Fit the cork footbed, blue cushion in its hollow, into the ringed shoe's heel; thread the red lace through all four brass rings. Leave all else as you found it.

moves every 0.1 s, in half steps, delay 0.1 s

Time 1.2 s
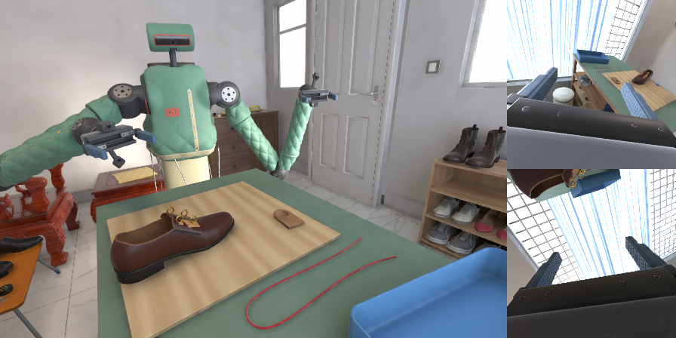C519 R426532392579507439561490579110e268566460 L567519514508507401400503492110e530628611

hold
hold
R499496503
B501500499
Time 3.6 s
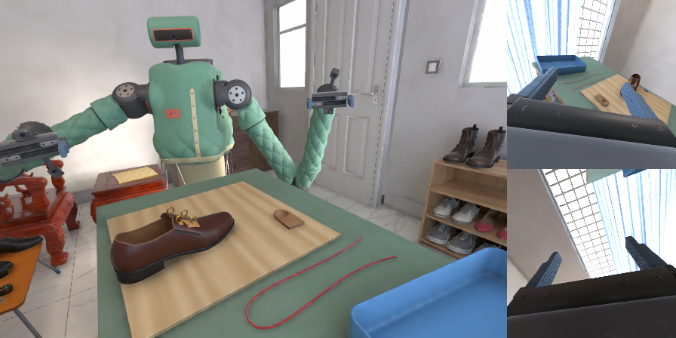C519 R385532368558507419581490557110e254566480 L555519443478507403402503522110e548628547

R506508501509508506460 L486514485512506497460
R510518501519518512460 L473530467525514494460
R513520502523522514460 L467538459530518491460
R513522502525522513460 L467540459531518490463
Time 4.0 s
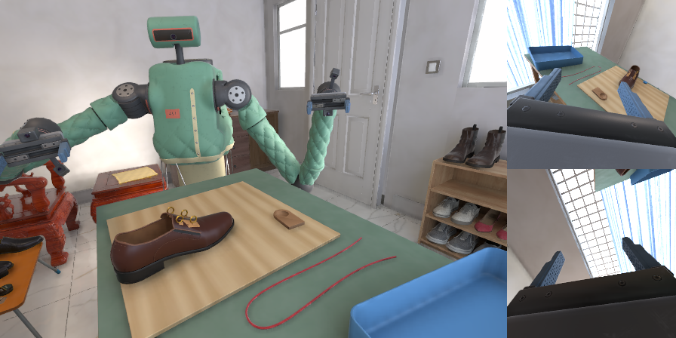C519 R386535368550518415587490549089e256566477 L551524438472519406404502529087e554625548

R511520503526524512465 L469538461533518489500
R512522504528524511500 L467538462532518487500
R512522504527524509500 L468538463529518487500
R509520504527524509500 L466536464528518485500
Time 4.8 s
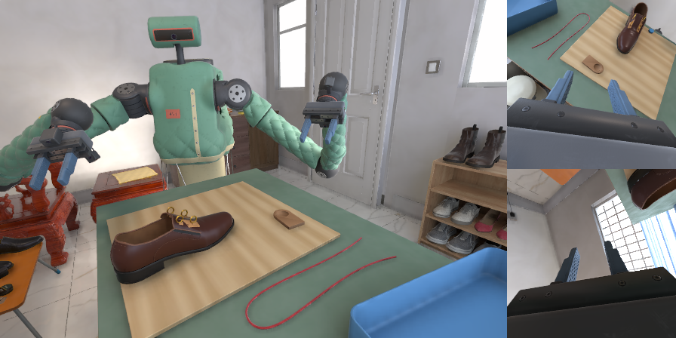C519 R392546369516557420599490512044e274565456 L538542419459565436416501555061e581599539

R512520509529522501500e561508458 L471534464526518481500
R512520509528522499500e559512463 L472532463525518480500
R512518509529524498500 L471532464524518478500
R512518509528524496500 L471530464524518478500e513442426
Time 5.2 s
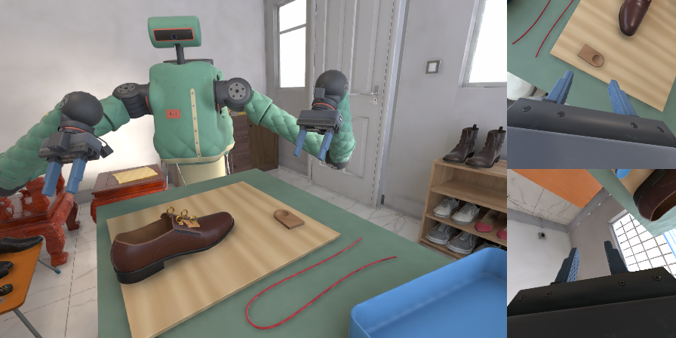C519 R395551370502574432599491493044e286566447 L532550411463582456425501566061e590584528

R514520510527524495500e538484467 L471532464523518476500e510438425
R512520509527522495500e518456468 L472530463521516477500e506440426
R514516510528522492500e513446468 L472530463520518476500e498440421
R514518510527522490500e512454474 L473530465520518476500e494442422
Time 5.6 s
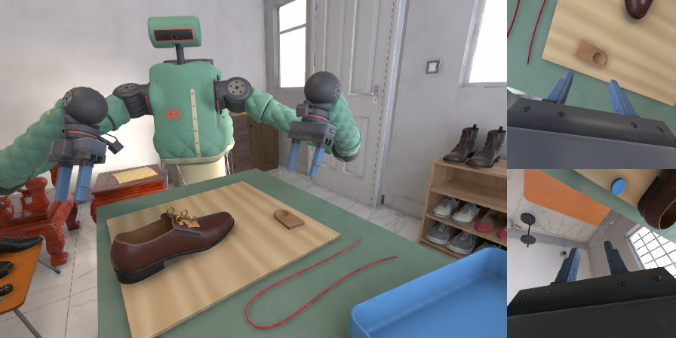C519 R398556371494586450596491473044e294561440 L526559402474594476434501575061e593570513

R515516509527522490500e514462477 L472530463519518474500e486444417
R514514508523520491500e516474483 L474530462519518474500e480450418
R509506506513512494500e513486490 L476528461517516475500e475452419
R500500504505504497500 L479524466516514476500e474456427
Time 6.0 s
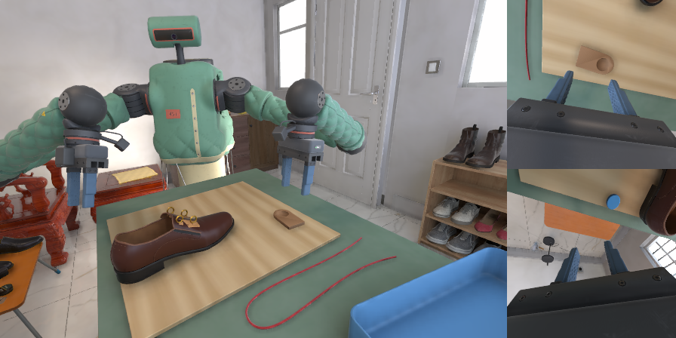C519 R402560373493594467590491457044e296553436 L521566393491599494446500584061e591557497

L487512482509510485500e480476453
L493502497501504494500e490494480
hold
hold
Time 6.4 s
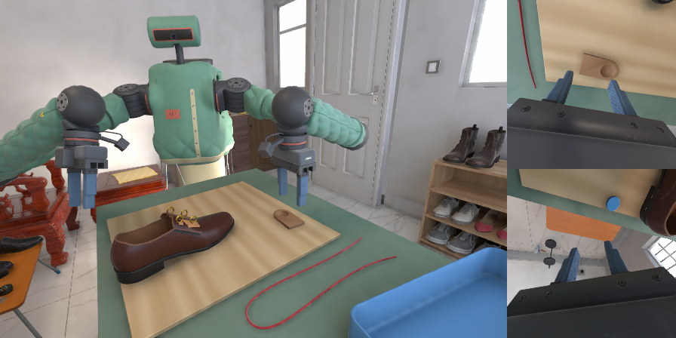C519 R402560373494595468590491456044e296552435 L519569390500600500450500587061e589550488

hold
hold
R496498500 L496494500
R495496503
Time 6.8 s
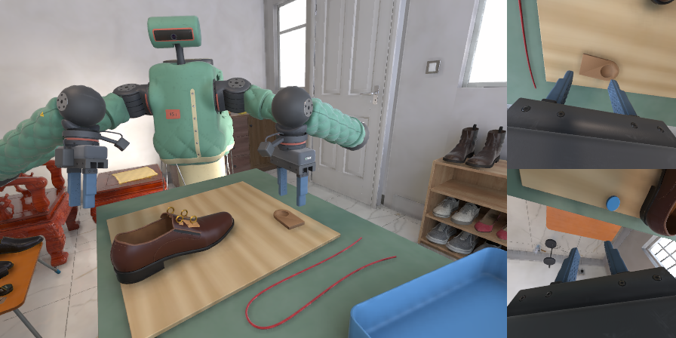C519 R402560373494595468590491456044e296552435 L518569389500600500450500587061e589550488

hold
hold
R498498501
hold
L497506502e496500493
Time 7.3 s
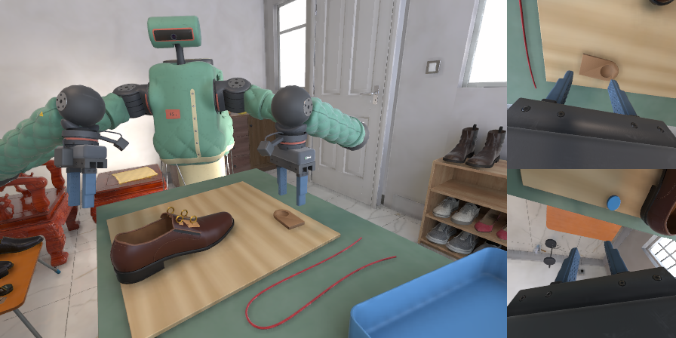C519 R401560373494595468590491456044e295552436 L518569389500600500450500587061e589550488

L497524502500502500500e500490496
L498538501500504500500e503492501
L498546501500504500500e498506501
L498544501
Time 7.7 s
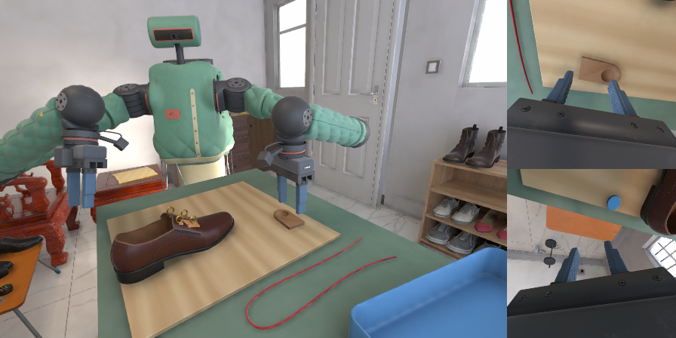C519 R401560373494595468590491456044e295552436 L518576389500600500452500588061e590548489

L498532501499502498500
L497520502
L497514502
L498510501
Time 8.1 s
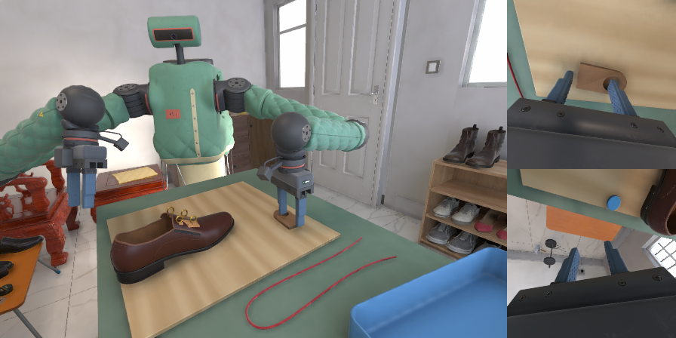C519 R401560373494595468590491456044e295552436 L518583389500600500453500588061e590550490

L499504503
hold
hold
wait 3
L498494501
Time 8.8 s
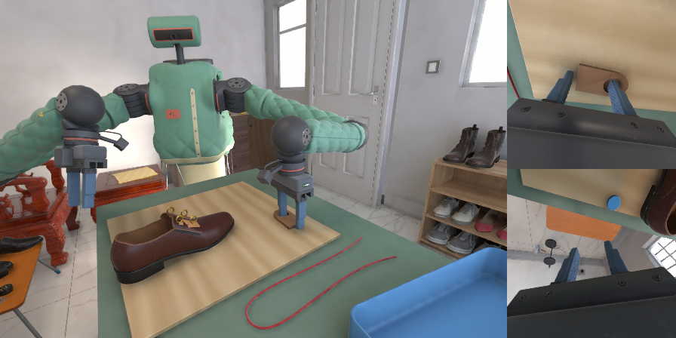C519 R401560373494595468590491456044e295552436 L518584389500600500453500588061e590551491

hold
hold
hold
L499496503500500500483
hold
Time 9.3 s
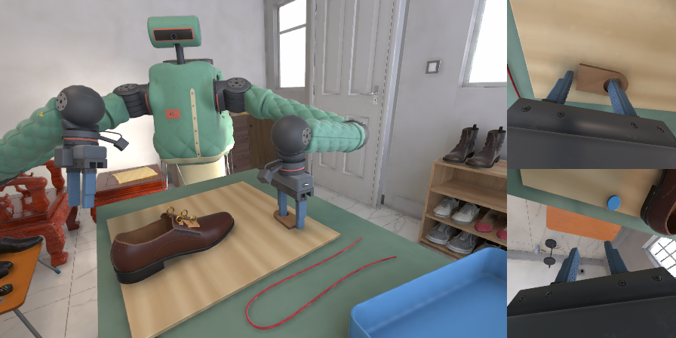C519 R401560373494595468590491456044e295552436 L518584389500600500453500588061e590551491

hold
hold
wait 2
R502502503505506497500e503488493 L493478500500496500500
R509508506512512493500e504478491 L486460497500490500500
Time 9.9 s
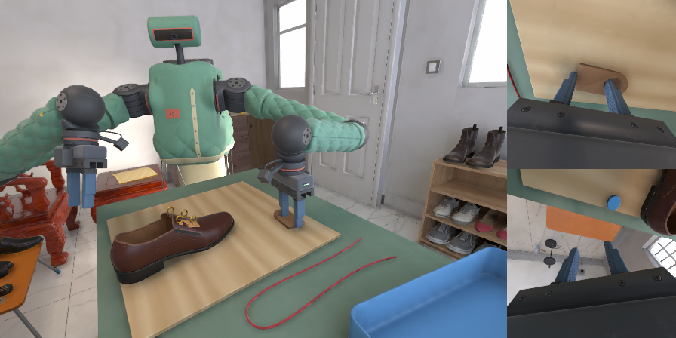C519 R401561373494595469589491456044e295552436 L518584389500600500453500588048e590551491

R511512507517516489500e505476490 L471454492499478498500e480490463
R514514508520518487500e507478489 L457460484498468497500e480474456
R516514507522520486500e508480490 L451462481496464498500e476470449
R516514507519518486500e506482491 L453462482496464498500e475468452
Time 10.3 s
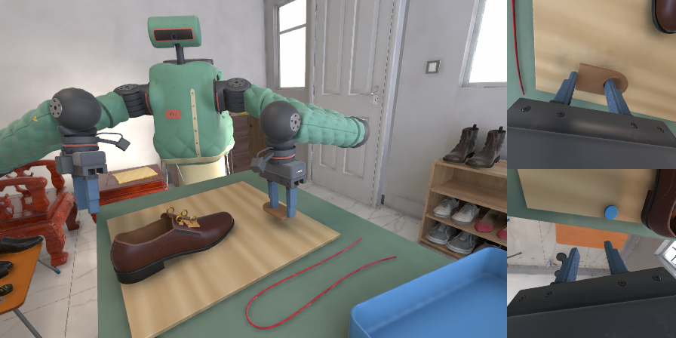C519 R404564374499598483582491444044e295546434 L511575386502600499437502578048e588547485

R516510507515516486500e501480494 L453462482497464499500e474466450
R511508507511514488500e500482496 L453462482497464499500e473462449
R506502506507508493500e502488496 L452462483498462497500e470462448
L452462483498462497500e465460447
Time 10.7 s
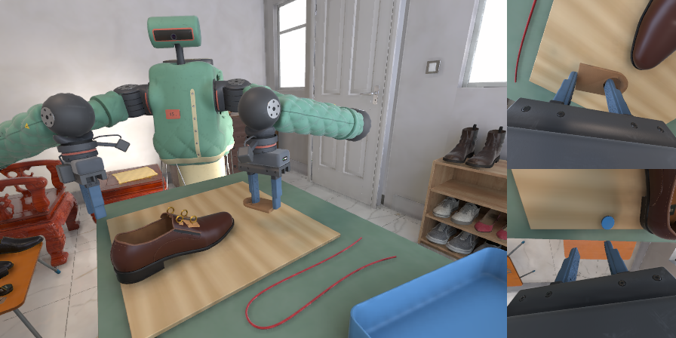C519 R408567375506600493574491434044e294541433 L502568382504600498418504557048e584538475

L452460483498462497500e463458448
R498498501 L452462483498464497500e465454451
L452466483498464497500e463452452
L452468483498464497500e458456451
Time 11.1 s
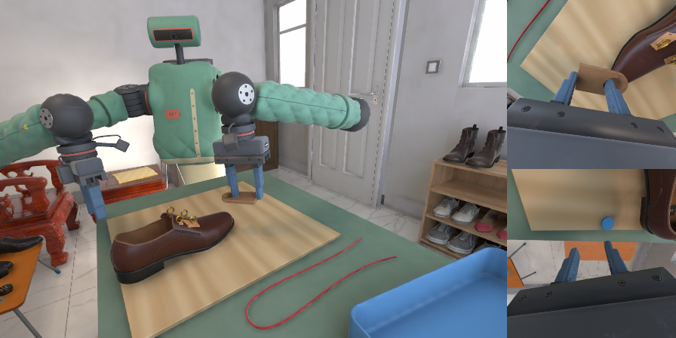C519 R408567375506600494574491433044e294540433 L491560377507600498405507531048e578528466

L451472481498464497500e453468451
L448478481499464498500e451464451
Re508510497 L448484481501464497500e450462453
L446486482500462496500e443476450
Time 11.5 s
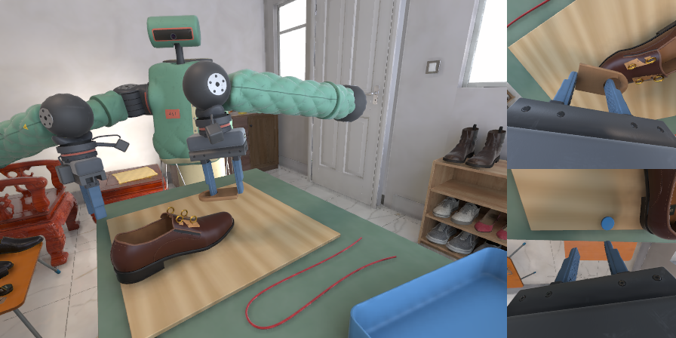C519 R408567375506600494574491433044e294540433 L481556373510600500401510504048e570518457

L446492482500462496500e443486453
Re505502497 L445500483501464497500e445474457
L443500481499464498500e439478455
L445500480500462496500e439494458
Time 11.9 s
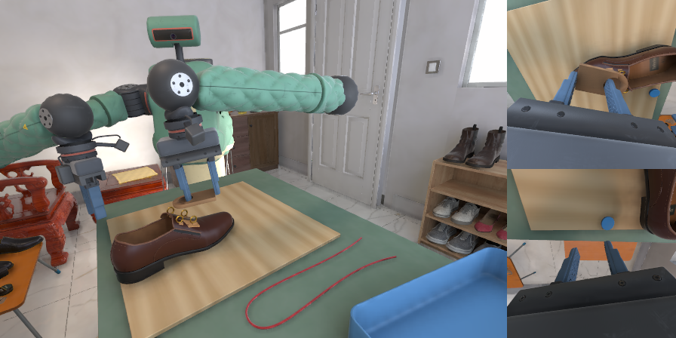C519 R408567375506600494574491433044e294540433 L469555368512599504404513476048e560511448

L442500479501462497500
L441502480501464497500e431488458
L443500481501464497500e435470463
L446500482501464497500
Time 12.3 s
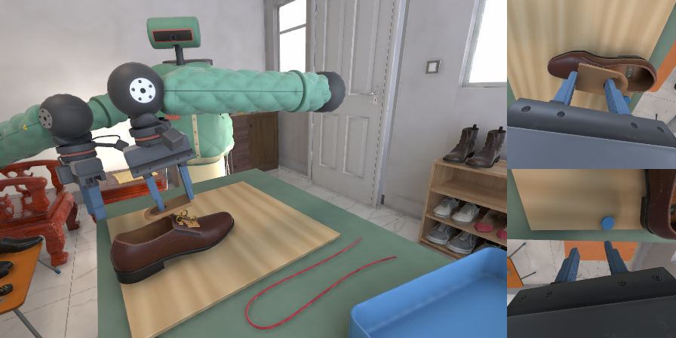C519 R408567375506600494574491433044e294540433 L456556363513599508415516450048e548508440

L449500482501466497500
L456504485501470497500
L474500492500482500500
hold
